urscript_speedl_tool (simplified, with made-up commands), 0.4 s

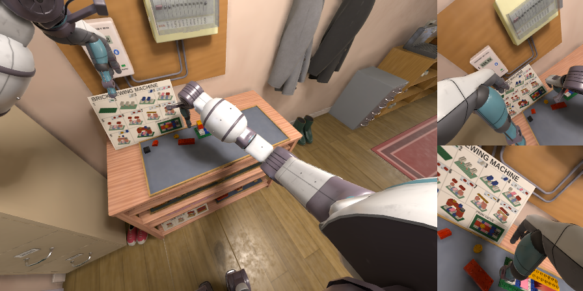R -176 586 650, -2 100 0, -37 0 93, 43, tips 22 14 154, 22 99 155, 9 54 93. L -324 247 457, 0 100 0, 33 0 -94, 119, tips 22 14 152, 30 -130 154, 6 -130 154. Camera 1496, 0 78 62, 100 0 0

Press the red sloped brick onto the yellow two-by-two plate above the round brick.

right: speedl(in_tool([0.123, 0.003, 0.033, 0.00, 0.00, 0.19]), a=5)
right: rq_move(198)
right: set_thumb([0.000, 0.016, 0.000])
right: set_index([0.001, -0.015, 0.000])
right: set_middle([0.000, 0.000, 0.000])
left: speedl(in_tool([0.000, 0.000, 0.000, 0.00, 0.00, 0.00]), a=5)
left: rq_move(0)
left: set_thumb([0.000, 0.000, 0.000])
left: set_index([0.000, 0.000, 0.000])
left: set_middle([0.000, 0.000, 0.000])
